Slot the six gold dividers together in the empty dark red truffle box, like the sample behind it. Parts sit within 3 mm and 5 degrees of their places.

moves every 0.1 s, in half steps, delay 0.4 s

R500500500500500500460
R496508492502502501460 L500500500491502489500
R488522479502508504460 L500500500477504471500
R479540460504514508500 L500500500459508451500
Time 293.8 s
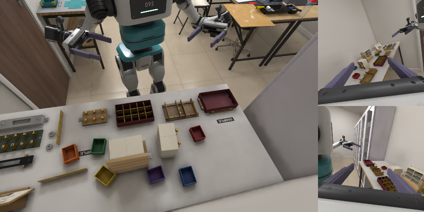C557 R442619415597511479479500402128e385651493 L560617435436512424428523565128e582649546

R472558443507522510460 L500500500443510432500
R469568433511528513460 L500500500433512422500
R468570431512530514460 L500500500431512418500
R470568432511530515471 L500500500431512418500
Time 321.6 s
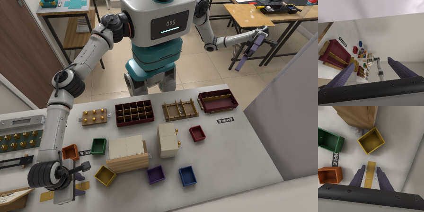C557 R431681271500600500528501404044e426606346 L615624408441512420502401484128e600657493

R501510498
R500500500
hold
hold
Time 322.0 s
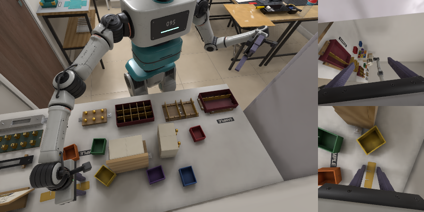C557 R431683271500600500528500404044e426607346 L615624408441512420502401484128e600657493

hold
hold
hold
R500500500500500500476 L500500500500500500460
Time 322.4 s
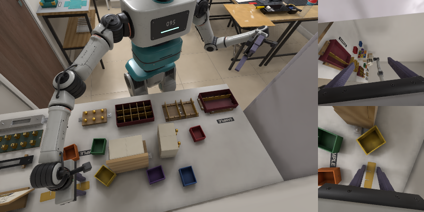C557 R431683271500600500528500404044e426607346 L615624408441512420502401484128e600657493

L500500500500500500460
L500500500500500500460
hold
L500500500500500500460
L500500500500500500460
L500500500500500500460
L500500500500500500460
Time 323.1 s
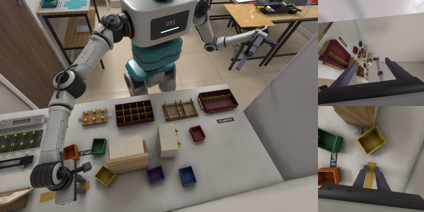C557 R431683271500600500528500404031e426607346 L615624408441512420502401484098e600657493

L500500500500500500460
L500500500500500500472
hold
hold
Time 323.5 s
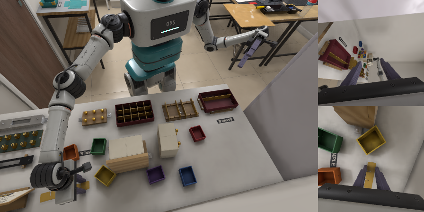C557 R431683271500600500528500404031e426607346 L615624408441512420502401484060e600657493

R500498500 L498500499
R500484500 L488498486501500498500
R502462501 L473496469502498494500
R503436507502506497500 L462492443503496490500
R502414514506516495500 L455488421502496487500
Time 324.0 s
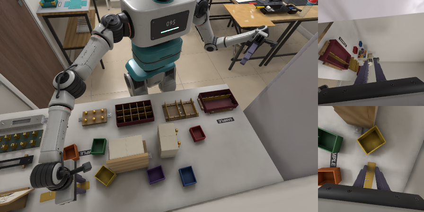C557 R431683271500600500528500404031e426607346 L615624408441512420502401484021e600657493

R508404523510522493500 L455486409504496483500
R518404533511526491500 L455484404506494482500
R529408543513528489500 L451484406505492479500
R537412548515528489500 L445484409505492479500
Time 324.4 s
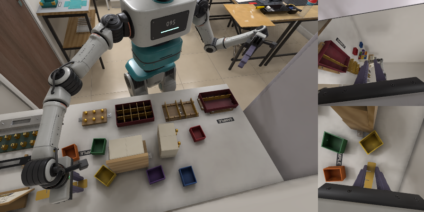C557 R431672272501600501525501403031e424604346 L609622399443516419496402483021e600658490

R546418553515530489500 L438488414505492479500
R555424554515530489500 L432490419506492477500e512484432
R562432557517530487500 L421494431506492477500e502484428
R571440558517530487500 L411500442505492479500e494486429
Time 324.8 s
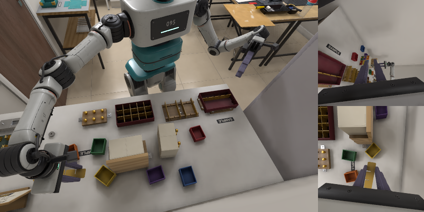C557 R436651280509599508505508400031e419597347 L598619378450528418483404478021e604655480

R576448559518530488500e486490510 L405506457505494479500e486490433
R580454560518530488500 L401512471504494481500e478494438
R586462559517528490500 L400518482504494483500e472498443
R590470557517526490500 L405524491503496485500e466502451
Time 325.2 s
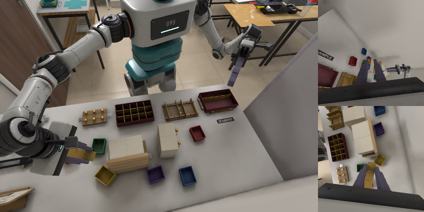C557 R449635292520597516483519403031e415594349 L581618362460539417468409472021e607651465

R596476554517526490500 L426526494503498490500
R598484553516524492500 L450522494502498494500
R600490549516520492500 L475514494
R599496547516520494500 L490508497
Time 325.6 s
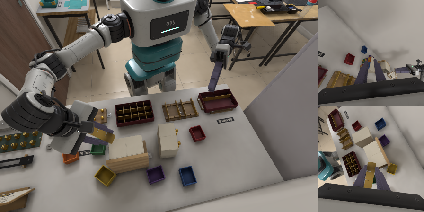C557 R466625305531593521464532412031e413593351 L559621356470547417457416467021e603650451

R600506542515518496500 L497504498
R600512539514516498500 L498502499
R599516537514514498500e538504481
R598522531511514498500
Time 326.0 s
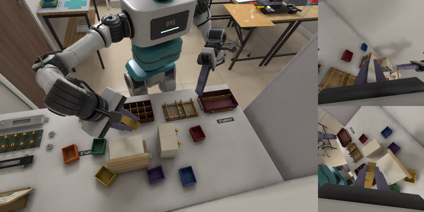C557 R485622315539589525453542422031e415594350 L550625355473549417454418466021e598651446

R598526528510514500500
R597530525510512500500
R598532521509510501500
R596532520509508501500
